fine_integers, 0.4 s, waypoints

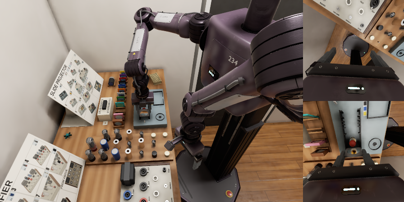R 352 -252 108, 1 0 -100, -94 35 -1, 53. L 305 97 197, 0 0 -100, 8 -100 0, 110. Base. Camera 540 369 864, -24 -64 -73, -92 40 -4
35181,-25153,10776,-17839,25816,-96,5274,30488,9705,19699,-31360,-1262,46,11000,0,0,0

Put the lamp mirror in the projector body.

35181,-25154,9760,-17837,25808,-89,4161,30477,9700,19703,-31361,-1263,46,11000,0,0,0
